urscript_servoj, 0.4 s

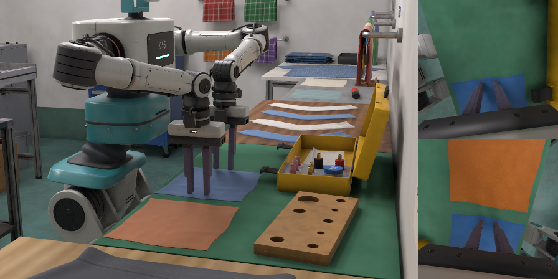R joints 101 70 -113 130 -94 74 -30, 335 -265 820, 0 7 -100, -100 2 0, 30. L joints 94 7 -103 106 -90 73 7, 339 -47 820, 0 -7 -100, 100 -2 0, 30. Torso joints 304. Base. Camera 740 -1544 1265, -28 93 -23, 96 28 -1
servoj([1.7572, 1.2257, -1.9719, 2.2746, -1.6338, 1.2975, -0.5165]) # right
rq_move(195) # right
servoj([1.6424, 0.1297, -1.7975, 1.8461, -1.5692, 1.2765, 0.1204]) # left
rq_move(195) # left
set_torso([0.304])
set_base([0.000, 0.000, 0.0000])

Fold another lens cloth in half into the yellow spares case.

servoj([1.7396, 1.2227, -1.9793, 2.2705, -1.6525, 1.2812, -0.5143]) # right
servoj([1.6313, 0.1279, -1.8080, 1.8410, -1.5811, 1.2674, 0.1197]) # left
set_base([0.000, 0.000, -0.0003])
